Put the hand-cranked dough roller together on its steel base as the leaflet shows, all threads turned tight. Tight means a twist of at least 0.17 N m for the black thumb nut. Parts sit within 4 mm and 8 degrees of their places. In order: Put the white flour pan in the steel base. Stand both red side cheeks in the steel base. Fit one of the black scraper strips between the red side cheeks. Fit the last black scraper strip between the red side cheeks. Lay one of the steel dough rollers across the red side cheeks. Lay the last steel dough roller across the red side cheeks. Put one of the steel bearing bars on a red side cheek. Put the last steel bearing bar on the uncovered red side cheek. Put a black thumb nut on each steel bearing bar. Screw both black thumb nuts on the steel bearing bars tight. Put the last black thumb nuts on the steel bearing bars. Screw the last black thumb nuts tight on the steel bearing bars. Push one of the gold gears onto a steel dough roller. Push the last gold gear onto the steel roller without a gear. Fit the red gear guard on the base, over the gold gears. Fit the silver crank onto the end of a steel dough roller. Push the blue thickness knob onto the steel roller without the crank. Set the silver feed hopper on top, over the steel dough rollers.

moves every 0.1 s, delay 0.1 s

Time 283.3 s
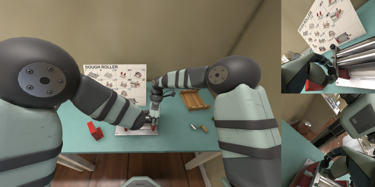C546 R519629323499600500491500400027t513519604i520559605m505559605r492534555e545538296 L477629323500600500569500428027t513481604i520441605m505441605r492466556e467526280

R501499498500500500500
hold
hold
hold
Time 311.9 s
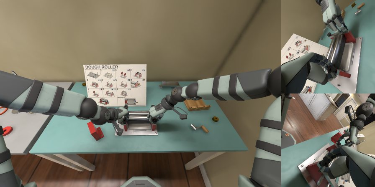C546 R519630323501600500400501501017t512524604i520553605m505554605r492534550e582534287 L476630322499600500436499423017t513475604i520445605m504446605r492466550e420529280

R500499499500556500500t504520493i498489496m500491496r500501498 L499499500500557499500t502479492i498512496m501509496r500499498
R500499499500554500500t504521492i498488496r500501498 L499499500501555499500t502477491i498513496m501510496r500499498
R500499498500550500500t504522492m499490496e470484500 L500499500501551500500t502475490i498515495m501511495
R500499498500547500500t504524490i498487495m499489495r500501499 L500499499500548501500t502476490i498515495m500511495r500499499
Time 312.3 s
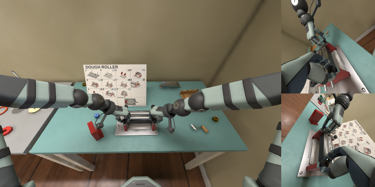C546 R519630323500600499429501571017t512524604i520554605m506554605r492535548e577528284 L477630323500600500400501491017t513475604i520445606m505446605r492465548e417535285

R500499498500545500500i497486495e443484502 L500499499500546500500t501477491
R500498498500545499500r500501499 L500499499500545500500
R499498499500547499500 L500499498500546500500t501479492i497513496m499510496
R500499499500550499500t504521492i498486495m500490495e429498493 L500499498501549500500
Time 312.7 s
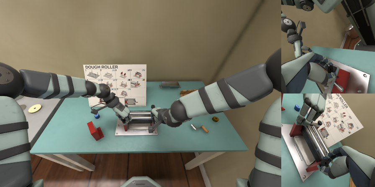C546 R519630323500600498487502599016t512525604i520554605m505554605r492536547e550522282 L477631323501600500416501555017t513475604i521445605m505446605r492464547e430537292

R500498499500553500500t504523491m500489495 L501499498501551500500
R500498499500556500500t504520493i498487496m500491496 L501499498501555501500t501482494i498512496m500509496r500499499
R499498499500549500500t504522492i497486495m500490496e468516506 L501498498500549501500t501483494
R499498499501528499500t504521492i497487495 L501498498500527501500t501486496i499510497m500507497
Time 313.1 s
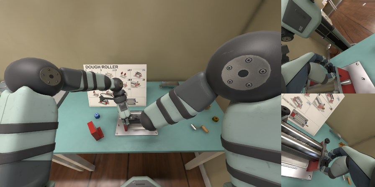C546 R519630323500600498558502581017t513524604i521554605m505554605r492536547e531525281 L477630323501600500476500597017t512475604i519445606m505446605r492464547e452539295

Rm499491496 L500499499500509500500
R499498498500502500500t503521493i498488496 Lt501484495
Rt503516495i498491497m500494497
Rt503515495i498490497 Lt501481494i499511497m501508497
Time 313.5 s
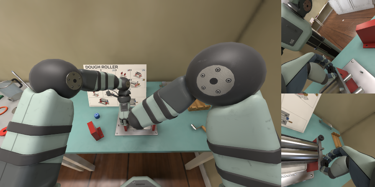C546 R519630323500600499571501571017t513525604i520554605m504554605r492536547e529526282 L477630323501600500491501600017t512475604i520445606m504446605r492463546e454539295

Rt502514496m500494498 L500498498t501479492i498513496m500510496
Rt502515495
Rt502517494i498488496m500492497 Lt501484495i498510497m500507497
Rt503518494 Lt501485495
